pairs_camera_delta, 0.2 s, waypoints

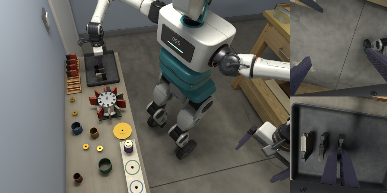R -263 -183 1246, -4 60 80, -23 -79 57, 8. L 374 221 706, -4 60 80, -62 -64 45, 128. Base. Camera 1812, 4 -60 -80

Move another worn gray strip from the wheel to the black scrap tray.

R: position x=+0 y=+0 z=-1 rotation rx=+0.2 ry=+0.2 rz=+0.3 grip=+16 | L: position x=+0 y=+0 z=+0 | base forward=+1 left=+0 turn_left=+0.0
